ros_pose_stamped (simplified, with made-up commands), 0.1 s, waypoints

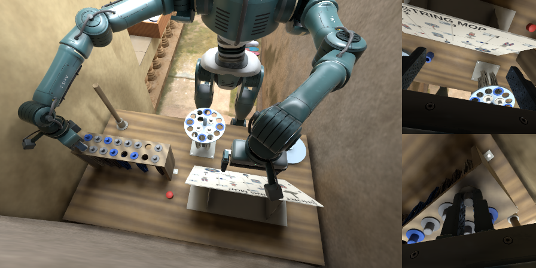R 552 -519 212, -1 1 -100, -46 -89 0, 12. L 608 58 373, 0 1 -100, 1 -100 -1, 110. Base. Camera 778 -46 841, -48 -6 -87, -15 99 2
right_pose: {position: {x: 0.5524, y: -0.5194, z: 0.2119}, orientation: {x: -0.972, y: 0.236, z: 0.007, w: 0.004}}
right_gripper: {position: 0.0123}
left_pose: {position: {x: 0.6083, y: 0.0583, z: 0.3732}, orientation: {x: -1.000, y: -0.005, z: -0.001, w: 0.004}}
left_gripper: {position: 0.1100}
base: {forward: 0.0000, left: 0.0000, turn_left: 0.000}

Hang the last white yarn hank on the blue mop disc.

right_pose: {position: {x: 0.5524, y: -0.5194, z: 0.2219}, orientation: {x: -0.972, y: 0.235, z: 0.004, w: 0.002}}
right_gripper: {position: 0.0003}
left_pose: {position: {x: 0.6091, y: 0.0586, z: 0.3738}, orientation: {x: -1.000, y: -0.001, z: 0.000, w: 0.000}}
base: {forward: -0.0001, left: 0.0001, turn_left: 0.000}
